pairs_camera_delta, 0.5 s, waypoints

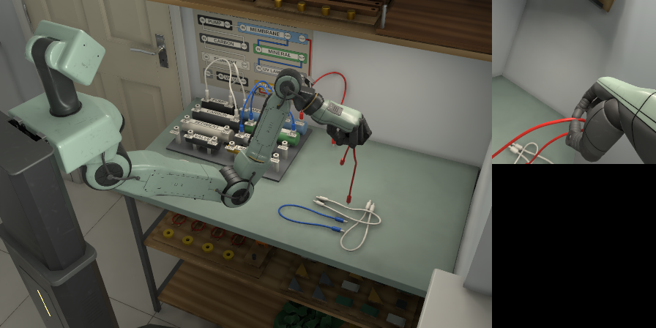R 300 -51 1508, 32 75 58, 86 2 -51, 0, tips 22 48 127, 25 66 129, 8 54 76, -13 51 68. Base. Camera 1249, -4 -76 -65

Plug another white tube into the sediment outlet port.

position x=+10 y=+9 z=+2 rotation rx=-14.6 ry=-2.2 rz=+1.0 thumb thumb_x=+4 thumb_y=+22 thumb_z=-14 index index_x=+5 index_y=-20 index_z=-14 middle middle_x=+0 middle_y=+0 middle_z=+0 ring ring_x=+0 ring_y=+0 ring_z=+0 | base forward=+0 left=+0 turn_left=+0.0
